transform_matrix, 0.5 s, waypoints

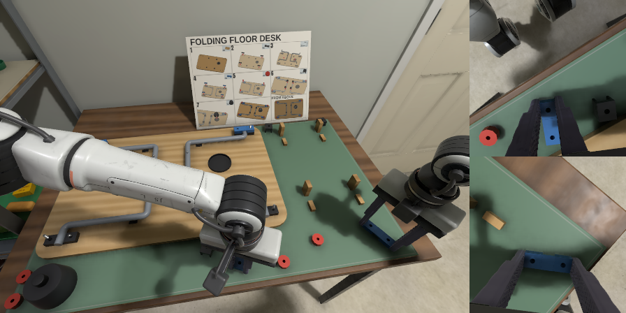R 319 -385 24, 0 0 -100, -87 -48 0, 67. L 295 -42 24, 0 0 -100, 41 91 0, 21. Base. Camera 148 -11 539, 66 -10 -74, -14 -99 0
right matrix: 0.485 -0.875 -0.005 0.319 -0.875 -0.485 -0.001 -0.385 -0.002 0.005 -1.000 0.024; gripper: 0.067
left matrix: -0.914 0.405 0.005 0.295 0.405 0.914 0.000 -0.042 -0.004 0.002 -1.000 0.024; gripper: 0.021
base: 0.000 0.000 0.000

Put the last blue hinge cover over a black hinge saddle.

right matrix: 0.485 -0.874 -0.002 0.320 -0.874 -0.485 0.000 -0.383 -0.001 0.002 -1.000 0.035; gripper: 0.060
left matrix: -0.914 0.405 0.006 0.296 0.405 0.914 0.000 -0.039 -0.005 0.002 -1.000 0.042; gripper: 0.010
base: 0.001 0.000 0.000
